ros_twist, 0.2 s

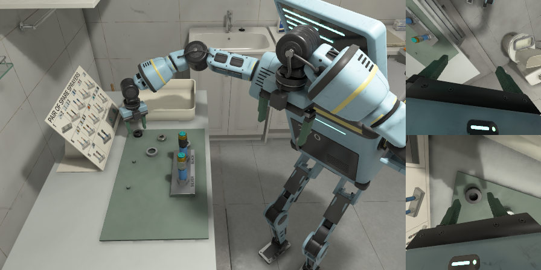R 472 -679 48, 0 0 -100, -99 16 0, 61. L 431 23 450, 0 0 -100, 0 100 0, 110. Base. Camera 955 336 912, -50 -58 -64, -75 66 0

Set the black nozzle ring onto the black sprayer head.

right_twist: {linear: {x: 0.002, y: 0.002, z: -0.053}, angular: {x: 0.00, y: 0.00, z: 0.02}}
right_gripper: {position: 0.061}
left_twist: {linear: {x: 0.000, y: 0.000, z: 0.000}, angular: {x: 0.00, y: 0.00, z: 0.00}}
left_gripper: {position: 0.110}
cmd_vel: {linear: {x: 0.000, y: 0.000}, angular: {z: 0.00}}
